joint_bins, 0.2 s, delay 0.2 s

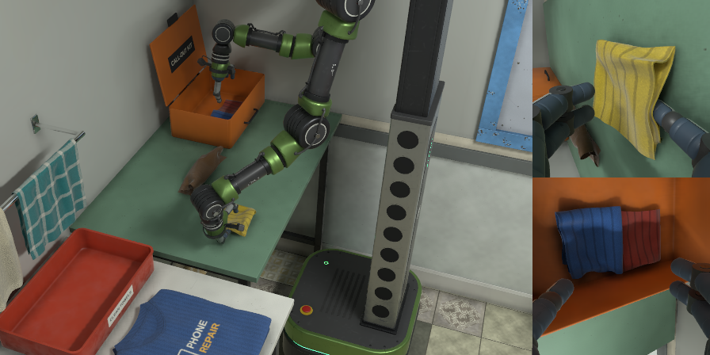R joints -15 17 84 12 -93 104, 574 -129 186, 9 -44 -89, 0 -90 44, 89, tips 0 -54 146, 12 53 146, -12 53 147. L joints 49 9 62 11 -83 -141, 346 381 41, 0 -83 -56, 0 56 -83, 48, tips 0 33 146, 12 -32 147, -12 -32 146. Torso joints 799. Base. Camera -290 1824 1401, 27 -75 -60, -94 -34 1

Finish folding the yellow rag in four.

128 128 128 128 128 128 182 128 128 128 128 128 128 128 128 128 126 126 132 127 128 130 78 128 127 128 128 130 129 128 129 129 128 128 128 128
